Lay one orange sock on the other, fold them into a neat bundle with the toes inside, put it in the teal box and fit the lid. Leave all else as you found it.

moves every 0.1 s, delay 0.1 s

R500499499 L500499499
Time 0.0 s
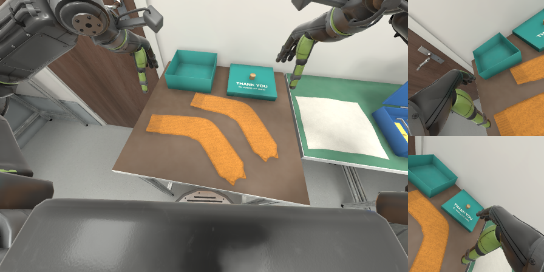C559 R555556336500600499504501600096t515488623i521606624m504606625r487607622l472604602e617538281 L456565343500600500496500400096t515512623i521394624m504394625r487393622l472396602e386543295

B497500495
B491500483
B483500466
B475500451
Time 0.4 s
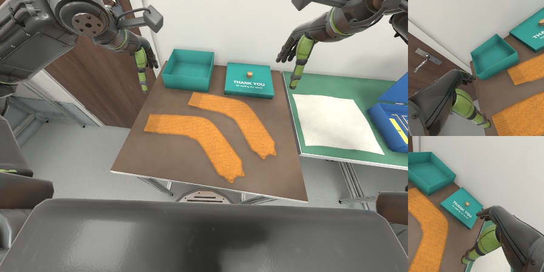C560 R555556336500600499504501600096t515488623i521606624m504606625r487607622l472604602e616538282 L456565342500600499496499400096t515512623i521394624m504394625r487393622l472396602e385543294

B468500440
B464500433
B463501431
B465501433
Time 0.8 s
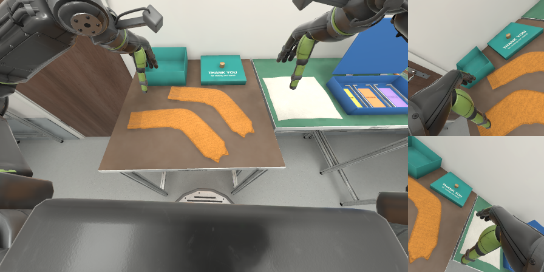C559 R555556336500600499504501600096t515488623i521606624m504606625r487607622l472604602e615538286 L456565342499600500496500400096t515512623i521394624m504394625r487393622l472396602e384543294

B469501440
B475500452
B482500467
B491500483
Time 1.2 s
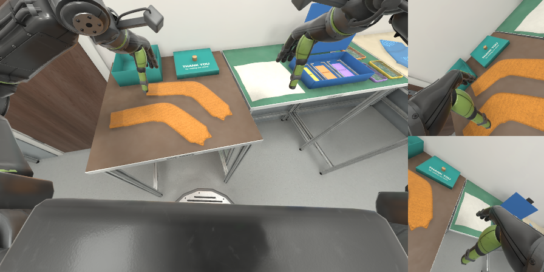C559 R555556336500600500504500600096t515488623i521606624m504606625r487607622l472604602e616538284 L456565343499600500496500400096t515512623i521394624m504394625r487393622l472396602e385543296

hold
hold
hold
hold
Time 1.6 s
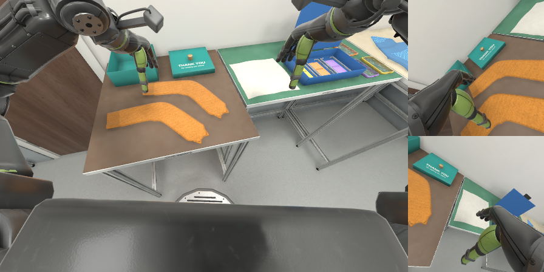C559 R555556336500600499504501600096t515488623i521606624m504606625r487607622l472604602e617538280 L456565343499600500496499400096t515512623i521394624m504394625r487393622l472396602e386543295

hold
R494501498500497500500t500508501i500493501m500492500r500492500l500494503 L497500502500506500500t500492501i500507501m500508500r500508500l500506503
R488505500500494500500t500512501i500488501m500488500r500488500l500491505 L494502507500512500500t500489501i500512501m500512500r500512500l500509505
R483508502500492500500t500513501i500486501m500488500r500488500 L492503510501515500500t500487501i500514501m500512500r500512500
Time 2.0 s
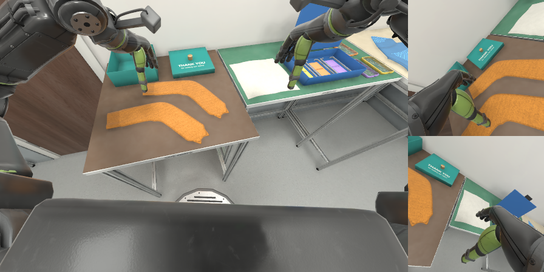C559 R553557336500600499501501600094t515493624i521601625m504602625r488602622l472601604e616538281 L455565344499600499490499400093t515507624i521399625m504398625r488398622l472399604e385543295

R482508502501491500500t500512500i500489500m500488500r500488500l501494503 L491503511501517500500t500488500i500511500m500512500r500512500l501506503
R482508501501491500500t500505500i500498500m500498500r500494500l501494502 L491504512500518500500t500495500i500501500m500503500r500506500l501506502
R482509500500491500500t501519500i500492500m500495500r500494500l501493502 L492504511500518499500t500488500i500505500m500503500r500506500l500507502
R482509501500491500500t500505500i500498500m500498500l500496501 L492504511501518499500t500495500m500505500r500504500l500503501
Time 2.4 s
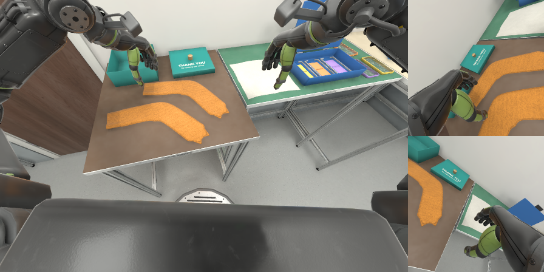C559 R546561337500600500488500599070t515506624i521589626m504591625r488589622l473590609e614540284 L452567349499600500465499406070t515495624i521410626m504410625r488411622l473410609e382547291

R482509501500491500500t501519498i500490499m500493499r500498500 L491503511501519500500i500504500m500505500r500504500l499502500
R481508501500491501500t499493500i500501500m500497500l499501500 L492504511501519500500i500503500m500505500l499500499
R482508501501491501500m500499500 L492504512501518500500t500486499i500507500l499500499
R482508502501491500500i500504500 L491504512500518500500t499500500i500501500l499498499
